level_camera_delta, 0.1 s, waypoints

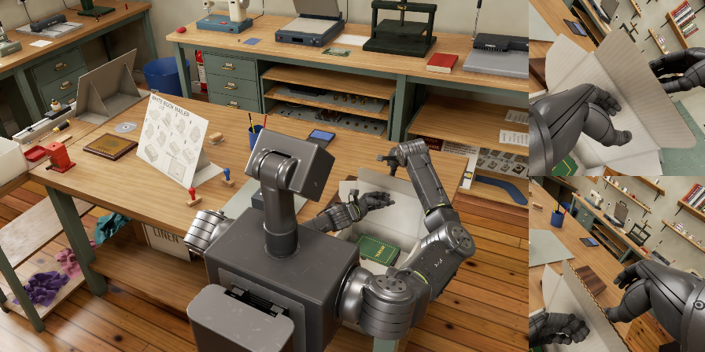R 333 872 1207, -13 97 21, 18 -19 97, 44, tips 12 13 105, 17 70 106, 4 70 105, -11 70 102, -23 69 93. L 320 943 1150, 100 5 5, 6 -29 -95, 36, tips 13 -13 105, 17 -63 105, 4 -62 104, -11 -66 102, -23 -67 92. Base. Camera 1155, -4 58 81, 100 7 0

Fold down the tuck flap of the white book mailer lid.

R485525478493500502505t502494500i500500500m500501500r500501500l499503498 L501500501500500500505t500500500i500498500m500492502r500500500l500498500 B500500500
